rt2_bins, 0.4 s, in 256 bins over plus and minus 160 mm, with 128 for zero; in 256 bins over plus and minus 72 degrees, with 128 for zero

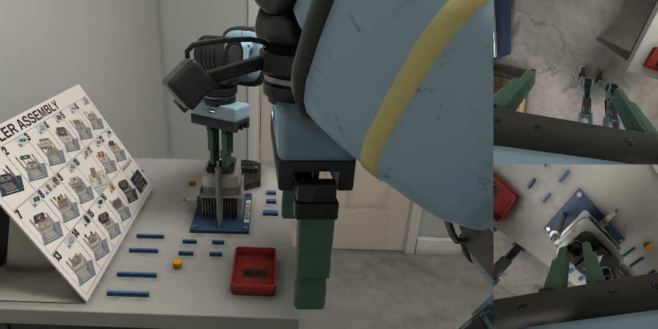R 512 -218 146, 1 1 -100, 82 -57 0, 20. L 411 287 282, 0 0 -100, 0 -100 0, 110. Base. Camera 452 575 471, 1 -92 -39, -100 -1 0

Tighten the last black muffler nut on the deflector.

0 128 128 128 127 129 215 209 128 128 128 128 128 128 0 128 128 128
